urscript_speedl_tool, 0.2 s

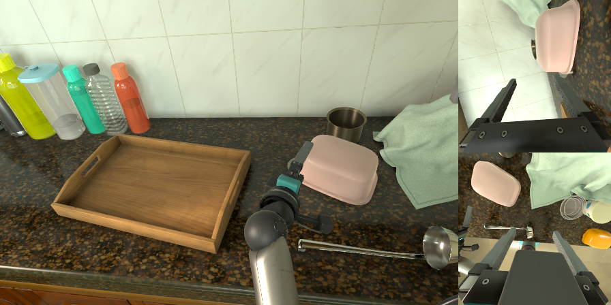R 399 294 430, 0 100 0, 99 0 -14, 80. L 116 463 472, 44 21 87, -18 97 -14, 80. Camera 609, -7 66 75, 99 10 0

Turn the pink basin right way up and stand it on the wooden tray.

speedl(in_tool([0.000, 0.000, 0.000, 0.00, 0.00, 0.00]), a=5) # right
rq_move(0) # right
speedl(in_tool([0.051, 0.152, 0.103, 0.18, -0.15, -0.16]), a=5) # left
rq_move(0) # left
